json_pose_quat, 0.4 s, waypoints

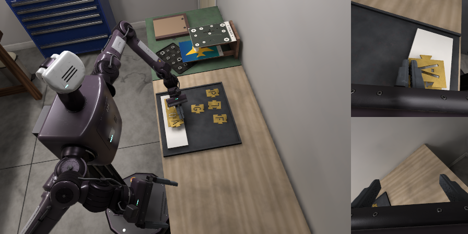R 404 -308 1432, 79 11 -61, -20 -89 -42, 110. L 362 307 984, 29 -69 -66, -91 -42 5, 3. Base. Camera 524 -518 2194, -13 56 -82, 99 8 -10
{"right": {"position": [0.404, -0.308, 1.432], "rotation": [0.150, -0.876, 0.187, -0.418], "gripper": 0.110}, "left": {"position": [0.362, 0.307, 0.984], "rotation": [0.239, 0.774, -0.481, 0.335], "gripper": 0.003}, "base": [0.000, 0.000, 0.000]}

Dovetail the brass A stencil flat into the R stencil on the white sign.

{"right": {"rotation": [0.151, -0.876, 0.187, -0.419]}, "left": {"position": [0.361, 0.262, 0.961], "rotation": [0.275, 0.720, -0.558, 0.307], "gripper": 0.001}, "base": [0.000, 0.001, 0.001]}
